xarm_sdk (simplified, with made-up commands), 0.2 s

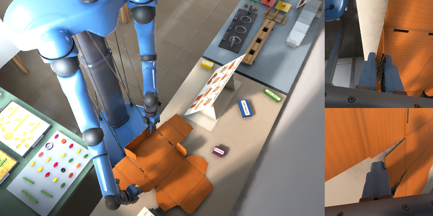R 559 -278 44, 4 64 -76, -4 77 64, 0. L 348 -22 85, 20 -27 -94, 98 10 18, 14. Base. Camera 897 -392 1507, -37 32 -87, 68 73 -2
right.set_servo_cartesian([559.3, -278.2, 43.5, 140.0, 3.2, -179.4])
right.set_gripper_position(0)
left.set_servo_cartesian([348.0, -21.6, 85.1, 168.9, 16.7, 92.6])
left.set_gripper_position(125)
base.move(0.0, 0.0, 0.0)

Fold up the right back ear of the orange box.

right.set_servo_cartesian([559.6, -266.2, 69.8, 141.0, 3.2, -179.3])
left.set_servo_cartesian([347.2, -21.6, 83.9, 168.9, 16.6, 92.5])
left.set_gripper_position(0)
base.move(0.1, -0.1, 0.0)
